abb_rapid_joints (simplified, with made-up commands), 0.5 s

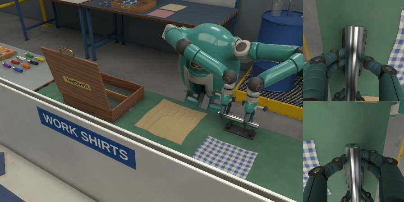R joints 129 -9 -96 53 -63 73 83, 361 262 60, 0 0 -100, -100 -1 0, 21, tips 0 -19 144, 12 19 146, -12 19 146. L joints 68 105 -62 125 -84 72 39, 362 389 58, -1 0 -100, 100 0 -1, 20, tips 0 18 145, 12 -19 146, -12 -19 146. Torso joints 442. Base. Camera 1605 608 983, -70 -45 -56, -54 84 -2
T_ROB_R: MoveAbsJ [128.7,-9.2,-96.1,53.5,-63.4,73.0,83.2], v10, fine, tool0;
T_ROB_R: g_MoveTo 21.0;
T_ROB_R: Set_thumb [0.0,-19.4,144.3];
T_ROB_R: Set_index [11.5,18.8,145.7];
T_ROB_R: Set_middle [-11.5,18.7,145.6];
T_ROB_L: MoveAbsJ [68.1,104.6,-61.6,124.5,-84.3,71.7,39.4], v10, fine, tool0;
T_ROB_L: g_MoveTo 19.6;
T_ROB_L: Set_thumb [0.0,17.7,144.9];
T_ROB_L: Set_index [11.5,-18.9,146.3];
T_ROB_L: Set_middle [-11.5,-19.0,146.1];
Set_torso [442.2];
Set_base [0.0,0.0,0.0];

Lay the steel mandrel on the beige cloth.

T_ROB_R: MoveAbsJ [129.8,-8.2,-95.2,54.3,-62.9,73.8,83.3], v30, fine, tool0;
T_ROB_R: g_MoveTo 6.4;
T_ROB_R: Set_thumb [0.0,6.5,131.8];
T_ROB_R: Set_index [11.5,-1.0,137.9];
T_ROB_R: Set_middle [-11.5,-1.2,137.7];
T_ROB_L: MoveAbsJ [69.2,105.1,-60.5,124.8,-83.1,73.7,39.5], v30, fine, tool0;
T_ROB_L: g_MoveTo 4.5;
T_ROB_L: Set_thumb [0.0,-4.7,134.1];
T_ROB_L: Set_index [11.5,-1.7,140.0];
T_ROB_L: Set_middle [-11.5,-1.2,139.2];
Set_base [0.1,-0.1,0.0];
